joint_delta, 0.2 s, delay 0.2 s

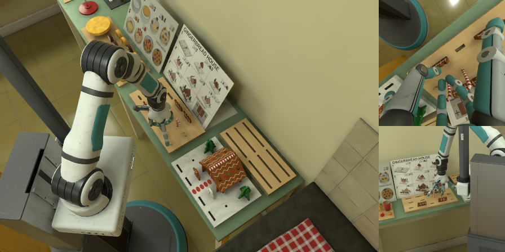R joints -71 43 116 10 19 24, 197 443 96, -4 5 -100, 79 61 0, 16, tips 0 -16 146, 110 -36 132, 9 13 146, -9 13 147, -111 -36 130. Torso joints 865. Base. Camera 463 -302 1370, -9 50 -86, 99 9 -6

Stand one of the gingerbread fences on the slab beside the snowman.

R485531484517480504501t500500500i503499497m500500500r500500500l498499499 B500500500
